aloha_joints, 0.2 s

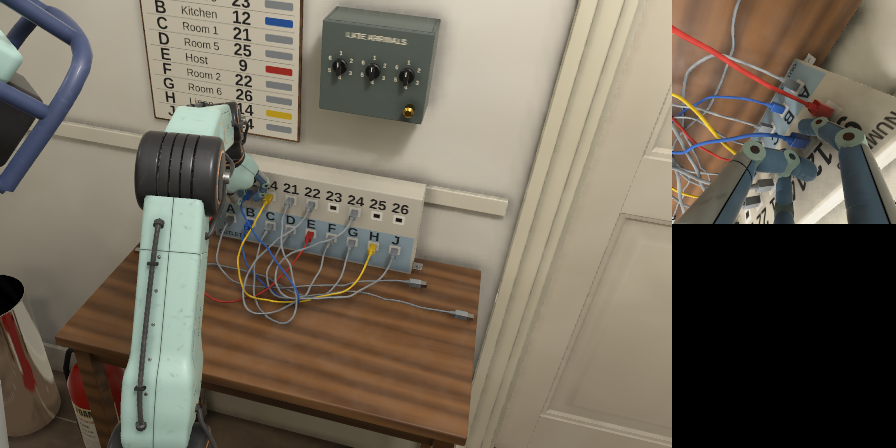R joints -16 15 84 -13 45 22, 603 133 143, 42 1 -91, 91 0 42, 37, tips 0 25 111, 23 14 147, -23 14 147. Torso joints 83. Base. Camera -409 -289 843, 80 17 -57, 24 -97 6
[-0.275, 0.255, 1.469, -0.221, 0.781, 0.377, 0.26, 0.000, 0.025, 0.111, 0.023, 0.014, 0.147, -0.023, 0.014, 0.147, 0.083, 0.000, 0.000, 0.000]

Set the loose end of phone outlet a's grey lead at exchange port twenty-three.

[-0.260, 0.227, 1.486, -0.206, 0.787, 0.353, 0.26, 0.000, 0.025, 0.111, 0.023, 0.014, 0.147, -0.023, 0.014, 0.147, 0.083, 0.000, 0.000, 0.000]
